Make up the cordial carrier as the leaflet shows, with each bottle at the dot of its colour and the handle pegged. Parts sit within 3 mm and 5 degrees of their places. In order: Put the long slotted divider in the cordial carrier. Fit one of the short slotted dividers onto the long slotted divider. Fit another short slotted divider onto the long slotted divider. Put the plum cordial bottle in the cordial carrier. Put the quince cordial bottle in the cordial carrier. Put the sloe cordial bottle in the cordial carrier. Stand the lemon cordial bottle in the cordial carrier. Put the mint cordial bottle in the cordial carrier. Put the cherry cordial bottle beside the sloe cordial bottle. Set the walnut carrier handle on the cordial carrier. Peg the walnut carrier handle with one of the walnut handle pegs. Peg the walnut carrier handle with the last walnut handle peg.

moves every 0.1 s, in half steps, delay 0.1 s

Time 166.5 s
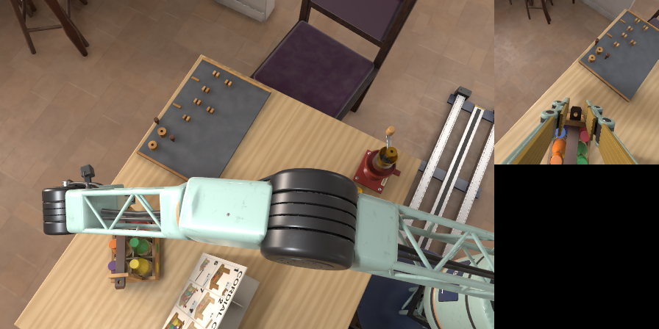C570 R408772321498595531600500507035e515640278

R502456501502500501500
R503456506503500502500
R511464518506498501500
R518476533511498502500
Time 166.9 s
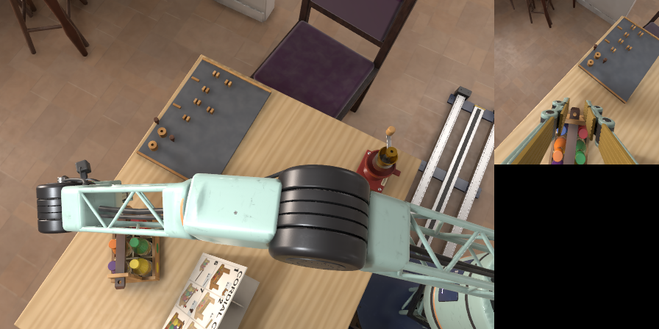C570 R409763322497594533600501507035e517635278

R529500554516496500500
R538520571522494501500
R541538580527494504500
R542546578532494505500
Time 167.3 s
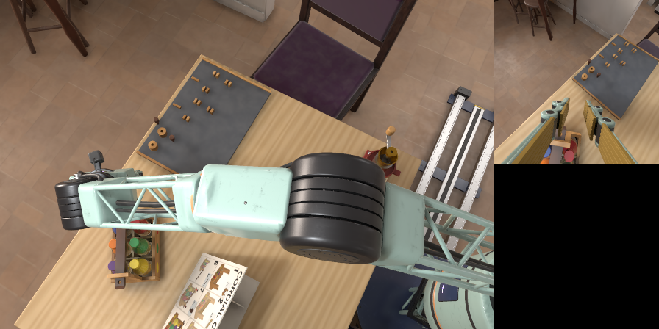C570 R416764335494589544599501511035e521629279

R538550573535492504500
R534552569535492504518
R534552564532492505500
R534554564532492505500
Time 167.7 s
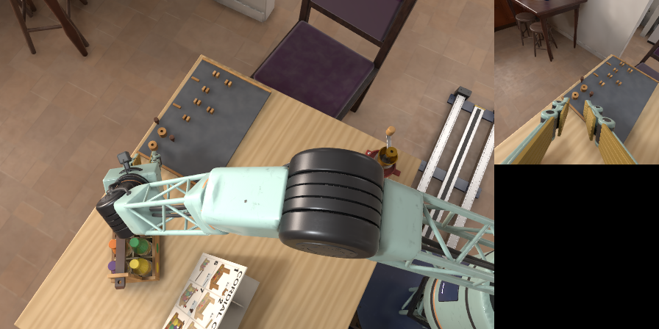C570 R424775350488577563599502517035e520630281

R533558566532494505500
R533560566532494505500
R532562565530494504500
R528560560526494503500
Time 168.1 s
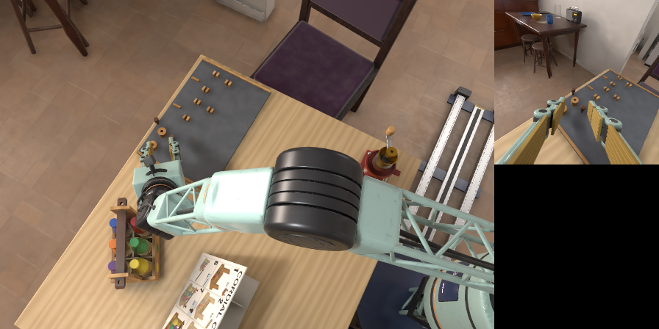C570 R431787365482562577598501522053e516639285

R519550546517496503500
R511534529512498503500
R504516514
R501508503
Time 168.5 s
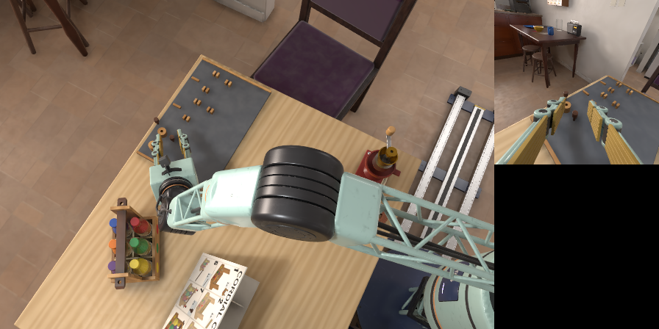C570 R435796373479553582597500525053e512650290

hold
hold
R499514506501500498480
R497526512
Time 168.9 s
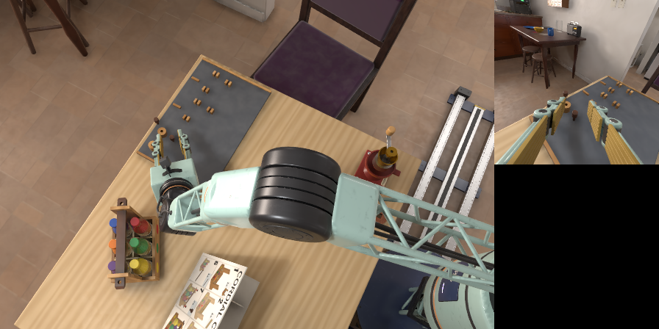C570 R435797374479552583597500524053e512652290

R494536518
R496534519
R498530515
R497522512
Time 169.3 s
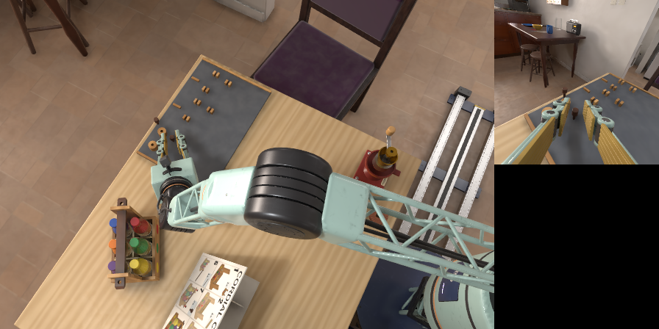C570 R434804377480552583597499524033e510658292

R497516510
R498514508
R500508504
hold
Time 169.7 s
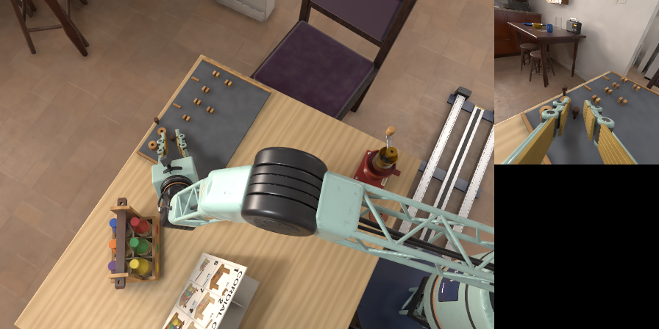C570 R433808379480552583597499524033e509662294

hold
R500500500500498500468
hold
hold
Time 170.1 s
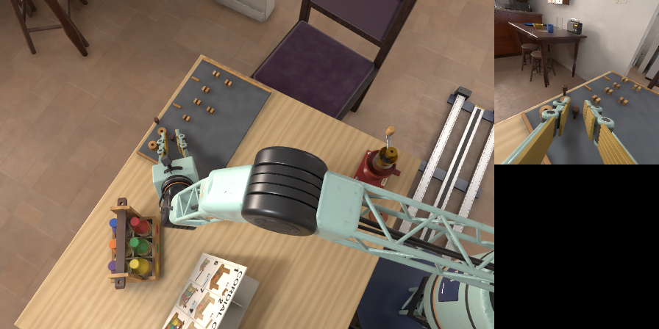C570 R433808379479552583597499525028e509662294

hold
hold
hold
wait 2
R500482500
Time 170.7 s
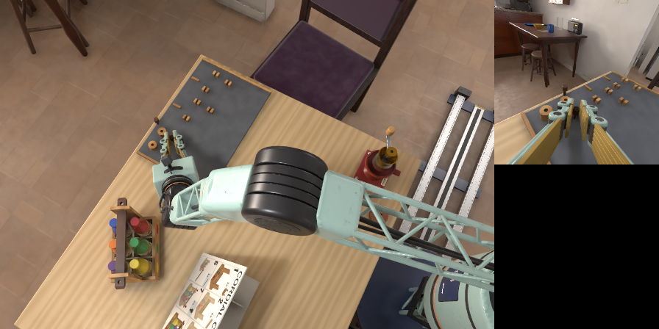C570 R433808379479552583597499525015e509662294

R500466500
R502454497
R501452491498502499500
R498440471
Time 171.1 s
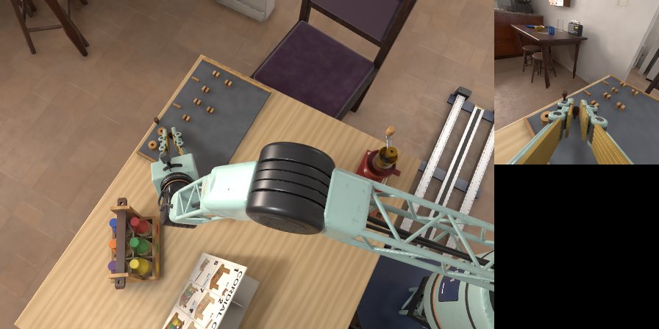C570 R433800379478552583597500526015e511657294

R501432447500504500500
R500430428500506500500
R498436416501508498500
R498442408
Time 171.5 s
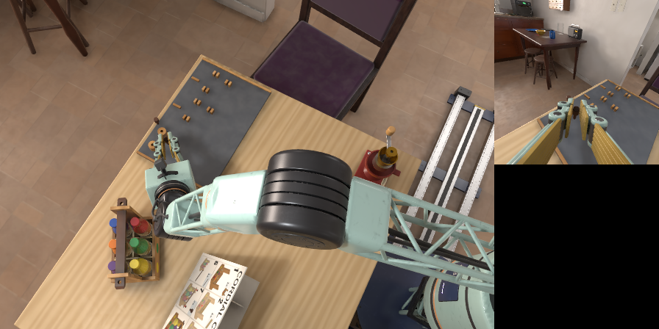C570 R433786367479552583597501524015e514644286

R498444404501506498500
R498448404501508498500
R496452403
R495456402501508498500
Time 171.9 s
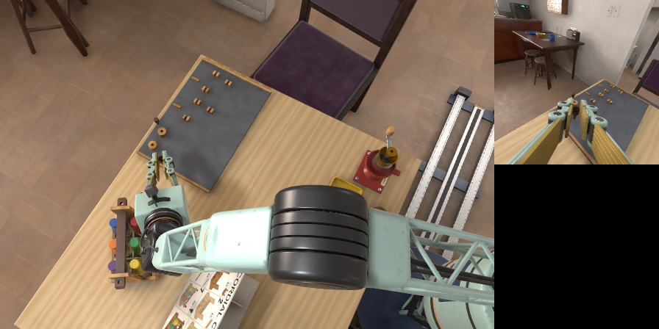C570 R433774346482552584598500521015e516635271

R494458399501508498500
R493460396499508497500
R493462396501506498500
R490464397500506500500
